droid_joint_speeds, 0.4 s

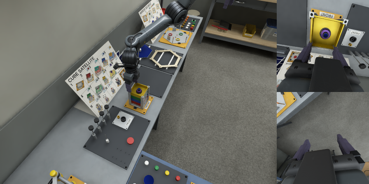R joints -18 102 -44 129 -29 -23 112, 170 -440 278, 0 0 -100, 0 -100 0, 94. L joints 18 26 80 45 46 -69 75, 153 735 140, -3 -1 -100, -34 94 0, 73. Torso joints 770. Base. Camera -346 1177 862, 46 -46 -76, -70 -71 0

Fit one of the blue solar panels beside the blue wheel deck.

[0.00, 0.00, 0.00, 0.00, 0.00, 0.00, 0.00, 0.00, 0.00, 0.00, 0.00, 0.00, 0.00, 0.00, 0.00, 0.08, 0.000, 0.000, 0.000, 0.000]
